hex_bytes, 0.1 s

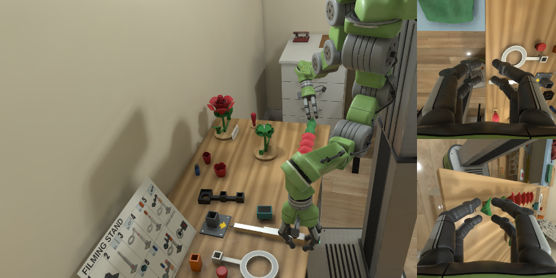R 385 1016 1579, 2 70 -72, -26 -69 -68, 17, tips 18 -17 147, 18 16 146, -18 16 146, -18 -16 146. L 140 839 676, 0 100 0, -93 0 36, 18, tips 18 17 146, 18 -17 147, -18 -17 147, -18 17 147. Base. Camera 1094, -8 56 82, 99 14 0

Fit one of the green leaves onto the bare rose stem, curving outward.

7E282D88B800800800DCC800800800800800800800800800800800800800800800800800800DBD800800800800800800800800800800800800800800800
